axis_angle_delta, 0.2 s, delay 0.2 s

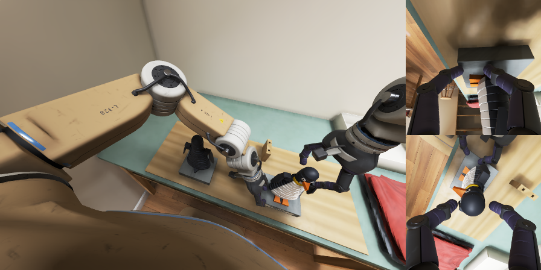R 331 -204 1010, 0 1 -100, 87 49 0, 49, tips 0 -33 146, 0 32 146. L 295 -140 835, 0 -54 -84, 100 -1 0, 30, tips 0 24 146, 0 -23 146. Base. Head 20 52. Camera 92 24 1364, 58 21 -79, 34 -94 0

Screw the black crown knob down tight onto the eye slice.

right position: -0.1 0.0 0.0; rotation: 0.00 -0.01 1.00 52.1; gripper: 4.8; thumb: 0.0 0.0 0.0; index: 0.0 0.0 0.1
left position: 0.0 0.0 -0.1; rotation: 0.11 0.99 -0.09 0.2; gripper: 3.1; thumb: 0.0 0.0 0.1; index: 0.0 0.0 0.0
base: 0.0 0.0 0.0
head: -0.2 0.0
